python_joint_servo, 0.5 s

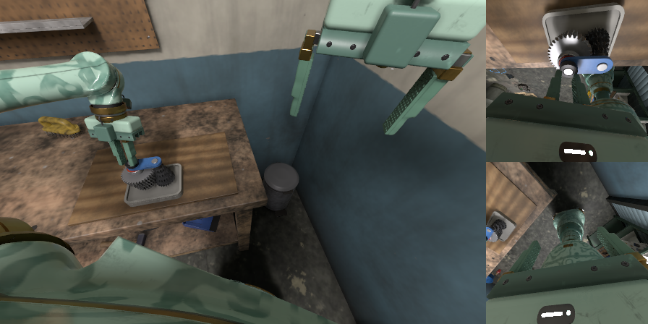R joints 126 20 -85 103 -99 121 -134, 344 -39 399, 0 0 -100, 0 -100 0, 110. L joints 116 82 -120 112 143 -119 81, 309 421 163, -34 -6 -94, 21 -98 -1, 21. Torso joints 392. Base. Camera 118 23 543, 59 20 -78, 32 -95 0
right.servo_j([2.196, 0.346, -1.477, 1.801, -1.726, 2.113, -2.346])
right.gripper.move(0.110)
left.servo_j([2.027, 1.435, -2.093, 1.953, 2.488, -2.077, 1.417])
left.gripper.move(0.021)
torso.move(0.392)
base.move(0.000, 0.000, 0.000)

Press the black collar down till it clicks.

right.servo_j([2.197, 0.345, -1.478, 1.798, -1.726, 2.114, -2.349])
left.servo_j([2.041, 1.443, -2.082, 1.963, 2.506, -2.105, 1.440])
left.gripper.move(0.051)
